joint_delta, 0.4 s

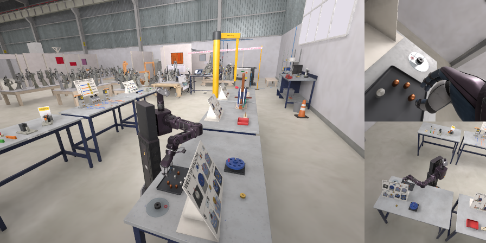R joints 111 79 67 88 -85 -56 -15, -235 -607 79, 0 -1 -100, -91 -41 0, 25, tips 13 20 104, 20 58 106, 5 58 105, -8 34 55, -18 33 50. Torso joints 562. Base. Camera -630 -1393 743, 51 78 -35, 83 -56 -4

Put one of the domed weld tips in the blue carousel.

R514499538503500551492501t500500500i500500500m500500500r500500500l500500500 B500500500
